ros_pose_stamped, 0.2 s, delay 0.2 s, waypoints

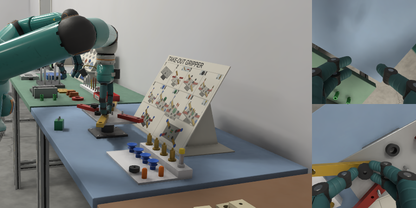R 465 -120 950, 0 1 -100, 31 95 1, 17, tips 0 -18 145, 12 16 146, -12 17 146. L 392 335 1005, 0 0 -100, -78 -63 0, 41, tips 0 30 145, 12 -29 146, -12 -29 146. Base. Camera 250 -1367 1217, 29 94 -19, 96 -29 5
right_pose: {position: {x: 0.4645, y: -0.1202, z: 0.9500}, orientation: {x: 0.156, y: 0.988, z: 0.003, w: 0.002}}
right_gripper: {position: 0.0173}
right_thumb: {thumb_x: 0.0000, thumb_y: -0.0178, thumb_z: 0.1450}
right_index: {index_x: 0.0115, index_y: 0.0158, index_z: 0.1463}
right_middle: {middle_x: -0.0115, middle_y: 0.0175, middle_z: 0.1465}
left_pose: {position: {x: 0.3918, y: 0.3345, z: 1.0052}, orientation: {x: -0.902, y: 0.432, z: 0.002, w: 0.000}}
left_gripper: {position: 0.0414}
left_thumb: {thumb_x: 0.0000, thumb_y: 0.0298, thumb_z: 0.1453}
left_index: {index_x: 0.0115, index_y: -0.0288, index_z: 0.1462}
left_middle: {middle_x: -0.0115, middle_y: -0.0285, middle_z: 0.1464}
base: {forward: 0.0000, left: 0.0000, turn_left: 0.000}

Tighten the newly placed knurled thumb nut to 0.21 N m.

right_pose: {position: {x: 0.4637, y: -0.1196, z: 0.9510}, orientation: {x: 0.586, y: 0.810, z: 0.004, w: 0.000}}
right_gripper: {position: 0.0025}
right_thumb: {thumb_x: 0.0000, thumb_y: 0.0026, thumb_z: 0.1355}
right_index: {index_x: 0.0115, index_y: 0.0006, index_z: 0.1398}
right_middle: {middle_x: -0.0115, middle_y: 0.0006, middle_z: 0.1405}
left_pose: {position: {x: 0.3921, y: 0.3337, z: 1.0046}, orientation: {x: -0.902, y: 0.432, z: 0.002, w: 0.000}}
left_gripper: {position: 0.0412}
left_thumb: {thumb_x: 0.0000, thumb_y: 0.0293, thumb_z: 0.1458}
left_index: {index_x: 0.0115, index_y: -0.0290, index_z: 0.1462}
left_middle: {middle_x: -0.0115, middle_y: -0.0279, middle_z: 0.1467}
base: {forward: -0.0001, left: -0.0002, turn_left: 0.000}
